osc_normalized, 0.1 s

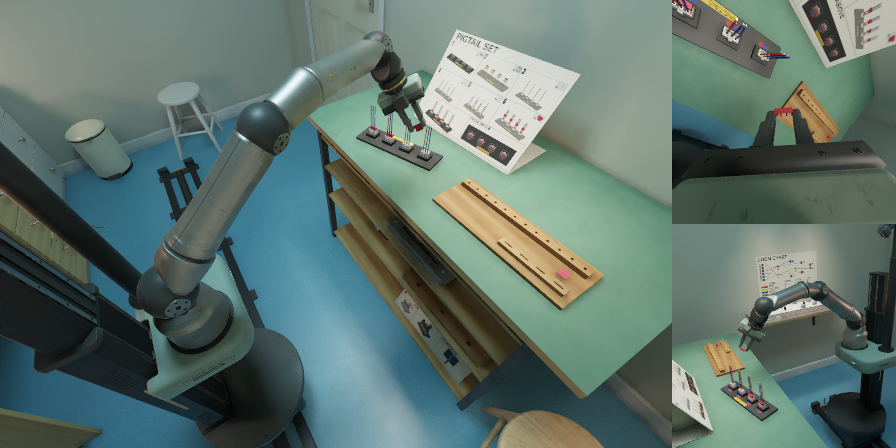R 759 104 185, 38 -35 -86, 68 -52 52, 24. Base. Camera 224 -467 697, 26 58 -77, 87 -49 -8

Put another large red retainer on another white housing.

[0.027, 0.045, 0.009, 0.102, -0.046, -0.030, 1.00, 0.000, 0.000, 0.000]
